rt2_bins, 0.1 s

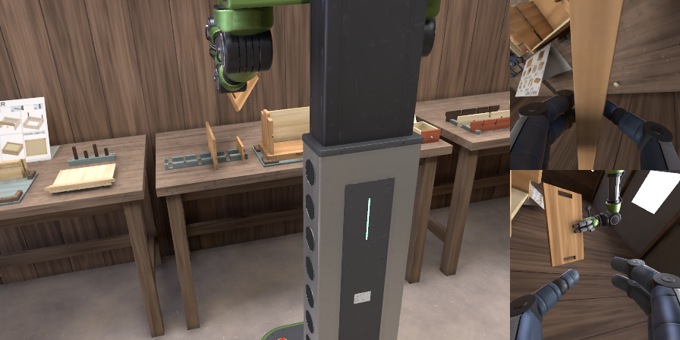R 731 -236 1087, 24 88 42, -51 -25 82, 38, tips 0 -28 145, 12 27 147, -12 27 147. L 841 121 1152, 23 -58 -78, 57 73 -37, 9, tips 0 12 143, 12 -14 145, -12 -14 145. Base. Camera -927 416 1489, 89 -18 -41, -22 -97 -5

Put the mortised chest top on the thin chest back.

0 128 128 128 128 128 128 177 128 128 128 128 128 128 128 128 128 123 113 132 115 130 122 255 128 128 128 128 128 128 128 128 128 128 128 128
